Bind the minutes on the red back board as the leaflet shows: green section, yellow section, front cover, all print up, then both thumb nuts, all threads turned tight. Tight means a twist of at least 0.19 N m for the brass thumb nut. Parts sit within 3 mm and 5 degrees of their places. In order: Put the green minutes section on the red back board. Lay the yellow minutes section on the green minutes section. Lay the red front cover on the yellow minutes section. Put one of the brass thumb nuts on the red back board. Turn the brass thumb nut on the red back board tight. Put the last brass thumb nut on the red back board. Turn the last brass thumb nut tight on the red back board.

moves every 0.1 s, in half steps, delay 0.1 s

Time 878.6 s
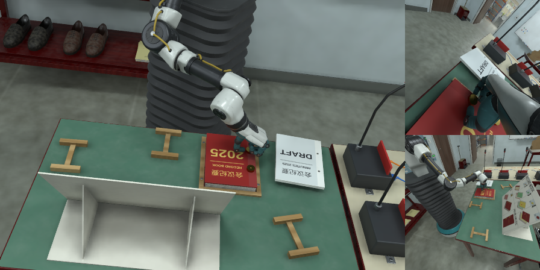C542 R563748504499600499598501521015t517527606i517570609m506544574r490540566l478539559e492685557

R503500503502408499500i500500499
R501500504502416499500t500497500i501497499
R500498506502448499500t500500499i501493497m500500498r500500499l501500499
R497498505501500502500t500503498i502490496m500500497r500500497l501500497
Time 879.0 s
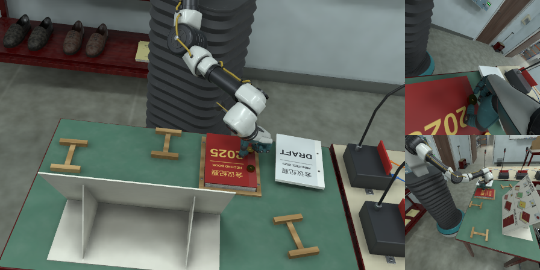C542 R565747504501600500572499569016t517526606i516572609m506544574r490540566l478539559e511681552

R493500501500548503500t500506498i502490496m500500497
R492500499498580501500m500500497r500500497l501500497
R493500501500592500500t501504499m500500497r500500497l501500498
R493500504500594500500m500500497l500500498
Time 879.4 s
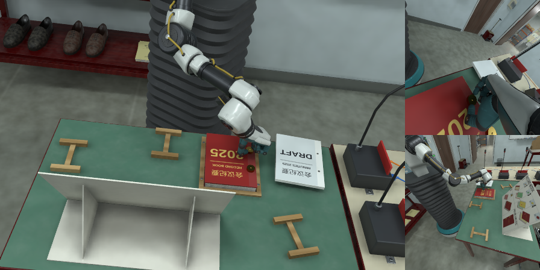C542 R564748504499600501595501530013t516529606i517569608m506544570r490540562l479540556e496684556

R495500504499588498500i501495498
R498500504499578498500t501500500i500499500m500500501r500500501l500500501
R500500503499562498500t499498500i499504501m500500502
R501500502499536498500i499503501
